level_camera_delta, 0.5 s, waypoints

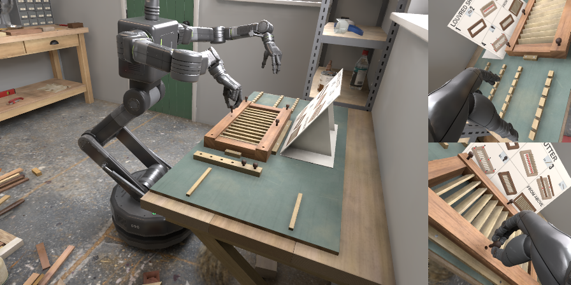R 101 445 1188, 2 99 -15, 95 -7 -31, 8, tips 15 34 124, 24 57 125, 7 58 126, -10 42 57, -22 41 52. L 320 369 1581, 0 100 0, -44 0 90, 96, tips 15 12 123, 24 -106 124, 6 -106 125, -10 -40 66, -22 -39 60. Base. Camera 1333, 2 47 88, 100 -5 0

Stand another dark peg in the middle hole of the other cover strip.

R502506498502500507492t500509498i499497499m500495498r499501499l500500500 L500500500t500500500i500500500m500500500r500500499l500500500 B500501500
